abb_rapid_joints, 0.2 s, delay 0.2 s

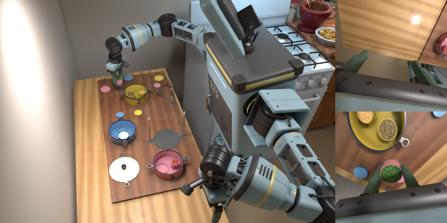R joints 88 65 -88 82 86 -81 -122, 475 -483 114, 1 -1 -100, 65 76 0, 49. L joints 107 92 -83 130 100 -102 39, 277 420 265, -1 0 -100, 0 -100 0, 110. Torso joints 510. Base. Camera 514 839 1097, -17 -70 -69, -97 23 0
T_ROB_R: MoveAbsJ [88.3,65.1,-88.4,82.0,86.1,-80.9,-122.0], vmax, fine, tool0;
T_ROB_R: g_MoveTo 49.0;
T_ROB_L: MoveAbsJ [107.3,92.2,-83.4,130.3,99.6,-101.9,38.9], vmax, fine, tool0;
T_ROB_L: g_MoveTo 110.0;
Set_torso [510.3];
Set_base [0.0,0.0,0.0];

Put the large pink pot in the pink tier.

T_ROB_R: MoveAbsJ [90.8,59.6,-89.9,94.9,85.1,-82.7,-104.5], vmax, fine, tool0;
T_ROB_R: g_MoveTo 45.1;
T_ROB_L: MoveAbsJ [107.4,92.2,-83.3,130.3,99.6,-101.9,38.9], vmax, fine, tool0;
Set_base [-0.2,0.0,0.0];
